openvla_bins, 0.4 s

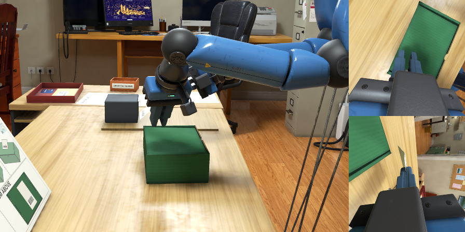R -11 -62 1234, -90 43 4, -43 -86 -28, 0. L -37 7 1048, -22 65 73, 94 -7 34, 13. Base. Camera 421, 2 -97 -26

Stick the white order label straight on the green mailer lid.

150 152 59 128 127 127 1 128 128 128 128 128 128 35 128 128 128
